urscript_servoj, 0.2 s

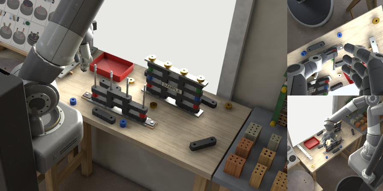R joints 37 30 71 128 -54 57 -20, 431 164 1048, 0 0 -100, 44 90 0, 37, tips 0 -31 176, 30 29 178, 0 29 178, -30 29 178. Torso joints 847. Base. Camera -554 -716 1975, 66 40 -63, 56 -83 6
servoj([0.6458, 0.5236, 1.2316, 2.2282, -0.9466, 0.9883, -0.3498])
rq_move(193)
set_thumb([0.000, -0.031, 0.176])
set_index([0.030, 0.029, 0.178])
set_middle([0.000, 0.029, 0.178])
set_ring([-0.030, 0.029, 0.178])
set_torso([0.847])
set_base([0.000, 0.000, 0.0000])

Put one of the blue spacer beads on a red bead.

servoj([0.4885, 0.6201, 1.1300, 2.2496, -1.0794, 0.9168, -0.3727])
set_thumb([0.000, -0.032, 0.175])
set_torso([0.846])
set_base([0.000, 0.000, -0.0001])
